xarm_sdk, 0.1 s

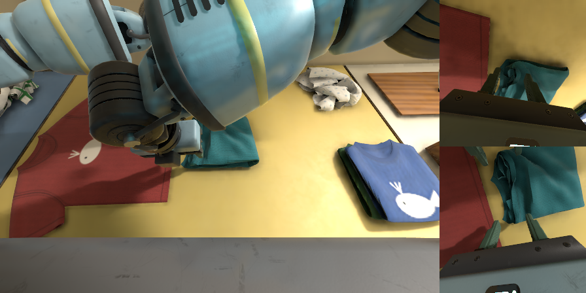R 412 78 61, 26 -12 -96, 2 -99 13, 54. L 539 74 56, -12 -13 -98, 4 -99 13, 50. Base. Head 0 58. Camera 224 0 394, 53 0 -85, 0 -100 0
right.set_servo_cartesian([412.4, 77.7, 61.1, 172.3, -14.5, 3.0])
right.set_gripper_position(418)
left.set_servo_cartesian([538.8, 74.3, 56.5, 172.7, 7.1, 1.6])
left.set_gripper_position(390)
base.move(0.0, 0.0, 0.0)
head.move(0.0, 58.0)

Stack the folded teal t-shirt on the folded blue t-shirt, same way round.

right.set_servo_cartesian([413.3, 77.5, 58.5, 172.3, -14.5, 3.0])
left.set_servo_cartesian([538.7, 74.2, 56.6, 172.7, 7.1, 1.6])
